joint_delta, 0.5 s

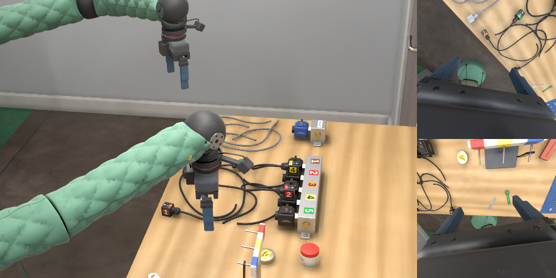R joints 32 90 -23 104 97 -94 39, 617 -676 251, 6 12 -99, -39 -91 -13, 110. L joints 91 17 -78 94 -88 102 -102, 745 -113 295, 0 0 -100, 0 -100 0, 110. Torso joints 632. Camera 204 -1808 1148, 30 80 -52, 93 -37 -4

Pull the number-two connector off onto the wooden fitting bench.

R707445301495471494581500 L501500502500501502500500 T497
